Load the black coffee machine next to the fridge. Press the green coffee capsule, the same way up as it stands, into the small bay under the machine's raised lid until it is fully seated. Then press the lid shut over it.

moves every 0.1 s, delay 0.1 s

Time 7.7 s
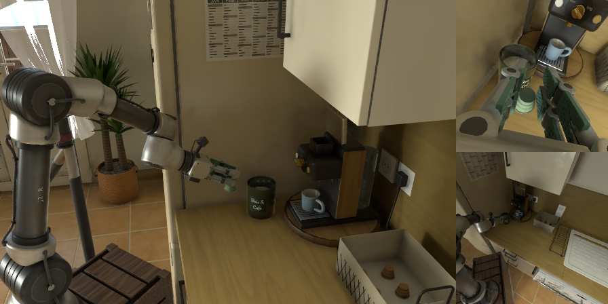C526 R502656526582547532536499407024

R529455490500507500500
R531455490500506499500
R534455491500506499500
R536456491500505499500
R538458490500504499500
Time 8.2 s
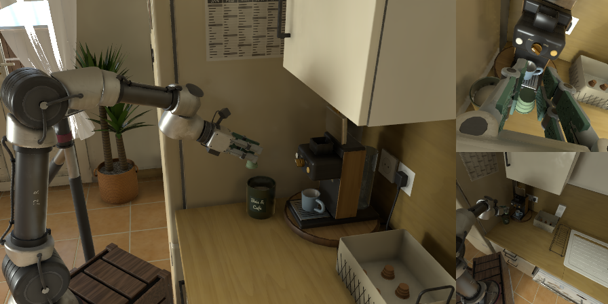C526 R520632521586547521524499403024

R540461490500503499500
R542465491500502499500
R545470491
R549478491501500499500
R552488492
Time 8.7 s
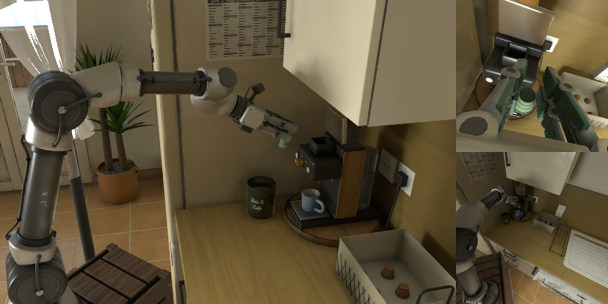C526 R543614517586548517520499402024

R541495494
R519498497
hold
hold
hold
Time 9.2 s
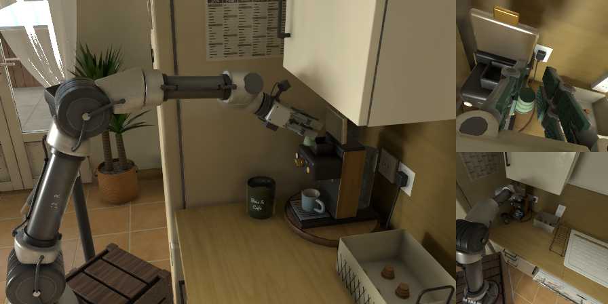C526 R557613515586547518520500402024

hold
hold
R498499501
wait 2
R498498500
hold
R500498503
R509500516500499500500
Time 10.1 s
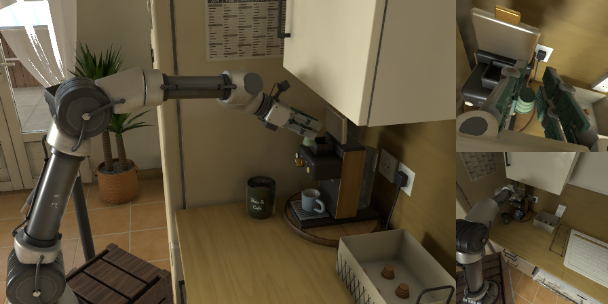C526 R557613515586547518520500402024

R519502530500498499500
R524505536
R523504534
R516505525
R509506514
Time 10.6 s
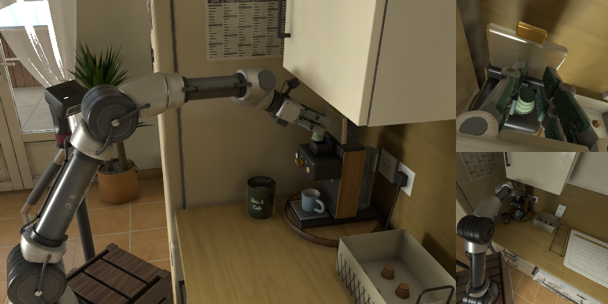C526 R567615530586547519522500402024

R503503506
hold
hold
hold
hold
hold
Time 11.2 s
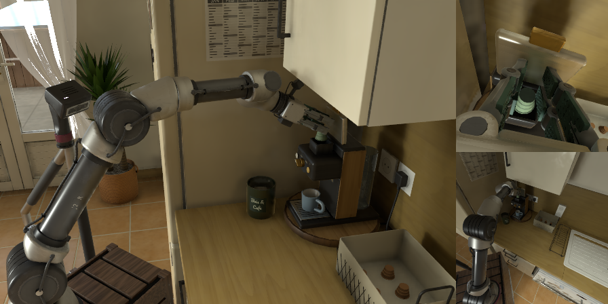C526 R570617534586546520522500402024

R498497498
hold
hold
hold
R501500501
R503503502
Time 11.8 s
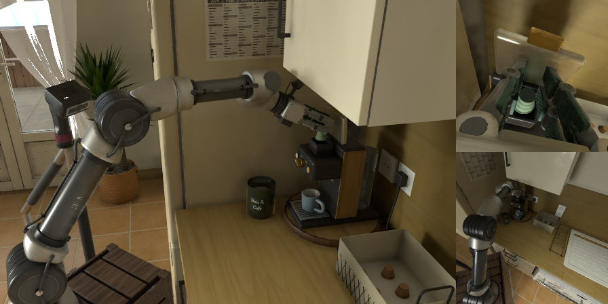C526 R570617533586546520522500402024

R502505501
R499505500
R498506500
R498508500
R498507500
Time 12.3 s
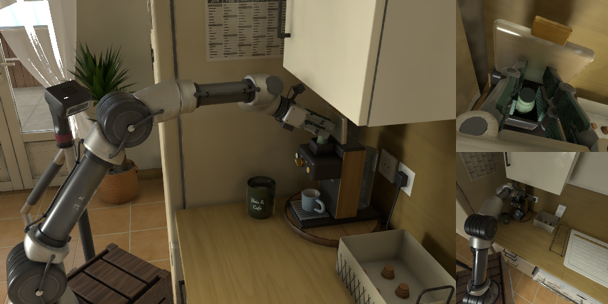C526 R571621534586546519522500402024

R498505499500500500510
R498503499
hold
R498498500
hold
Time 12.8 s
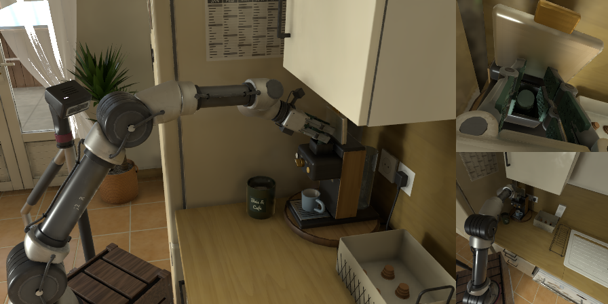C526 R571624534586547519522500402034

hold
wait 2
R497497500500500500465
R496496499
hold
hold
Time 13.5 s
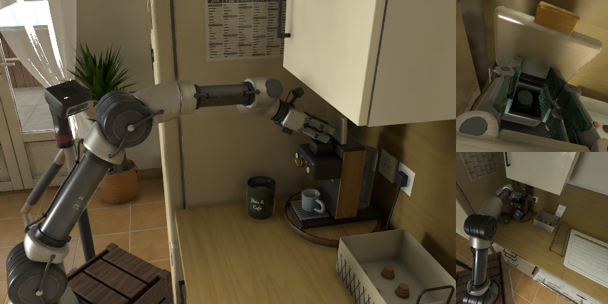C526 R570623534586547519522500402035

R498502500
R498506500
R498508500
R498508500
R499509500
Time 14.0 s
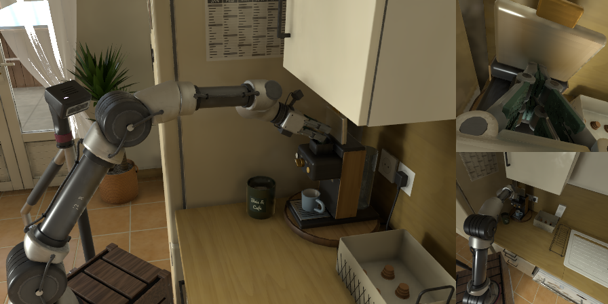C526 R570625534587546520522500402000

hold
hold
R499500500
R499491500
R498483499500501499500
R495475499501501495540
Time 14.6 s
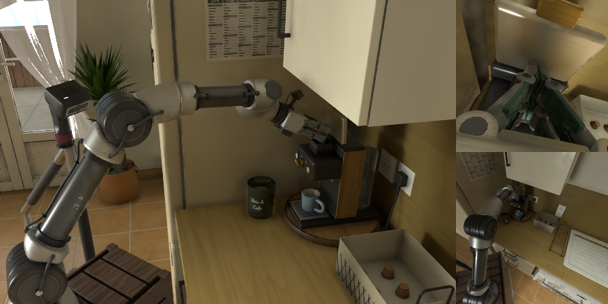C526 R570624534586547519522500402000

R492469499502500490540
R490465498503500485540
R491469498503500486540
R493477499502500489540
R495480499502500491521
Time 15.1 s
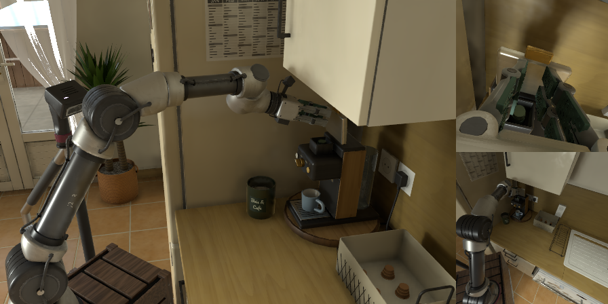C526 R567610533593529521522500402037

R496480500502500491500
R502481501502500490500
R509483502502499490500
R518489504501500493500
R524495505501500496500
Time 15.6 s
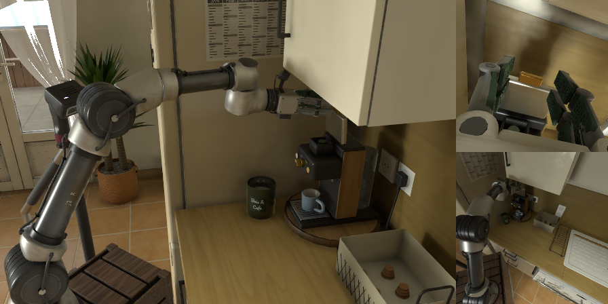C526 R569601533597512523523500403058

R527500505
R524500504
R514499503
hold
hold
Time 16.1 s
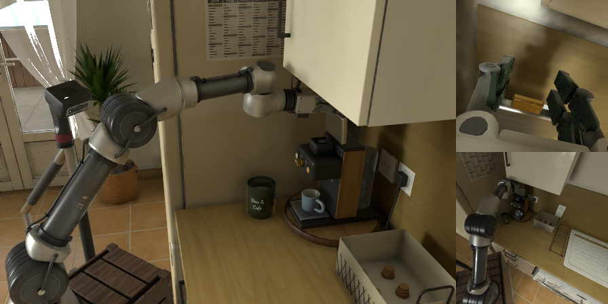C526 R581601536597509522522500403058

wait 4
R498498500
hold
hold
R498498500500500500478
hold
hold
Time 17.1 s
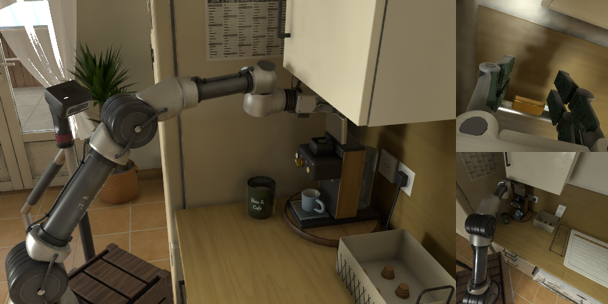C526 R581601536597509523523500403058

hold
hold
hold
R495498501500500500496
R490498500500500501500
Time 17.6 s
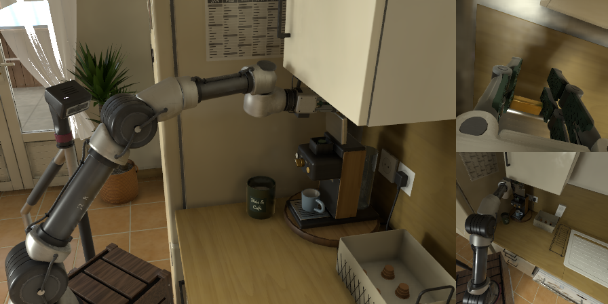C526 R581601536597509522522500403038

R484499499500500502500
R480502498500500502500
R477505498499500503513
R476508497499500503500
R477511497500500503500
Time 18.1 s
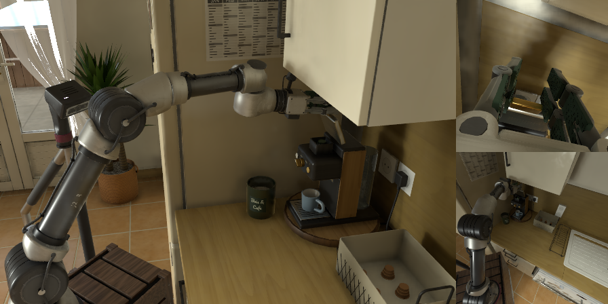C526 R573602534597512522522499402039

R478514497500500504500
R480516497499500505500
R482518498499500505500
R485519497499500505500
R486520497499500505500
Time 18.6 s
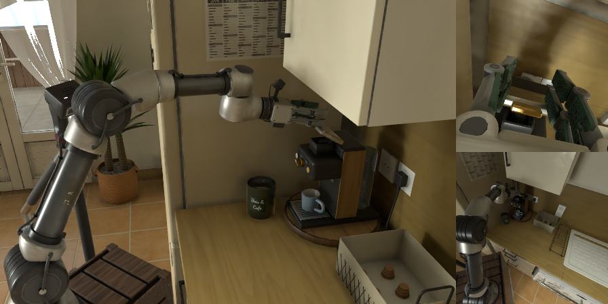C526 R563611533596519522522500403052

R489518497499500504500
R492516498499500503500
R495516499499500503500
R496516499
R497518500
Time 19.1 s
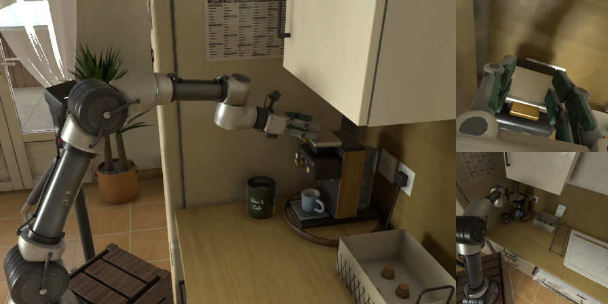C526 R559619532594525522523500403052

R498523500
R498524500
hold
hold
R499507500
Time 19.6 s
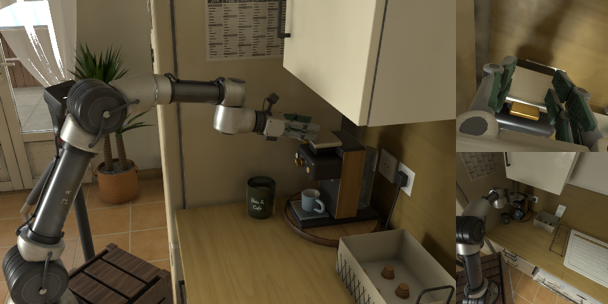C526 R559620531595521522523500403052

R498492500499501506518
R491483498499500505500
R480478496499500504500
R468482493499500505500
R459485492499500506500
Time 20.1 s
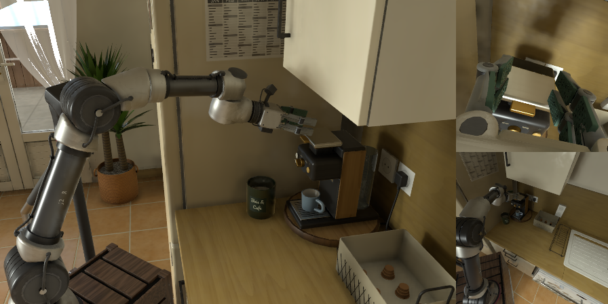C526 R554614530594528521522500402070

R454490490499500507500
R455495490499500507500
R471498494
R488499498
hold
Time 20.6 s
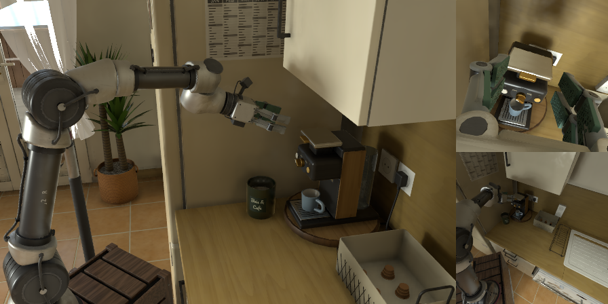C526 R535611526591537521522500402070

hold
hold
hold
hold
hold
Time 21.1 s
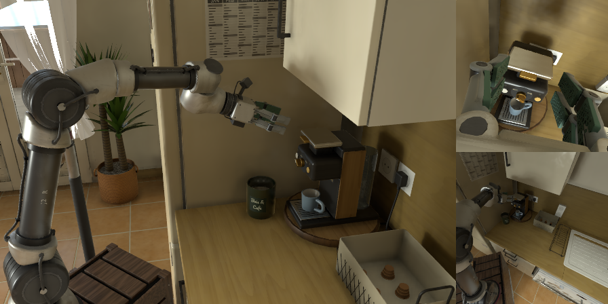C526 R535612526591537521522500402070

hold
hold
hold
hold
hold
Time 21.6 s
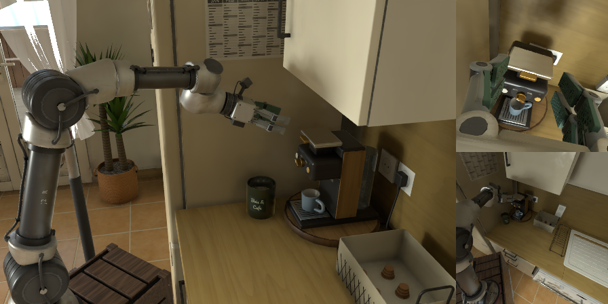C526 R535612526591537521522500402070

done
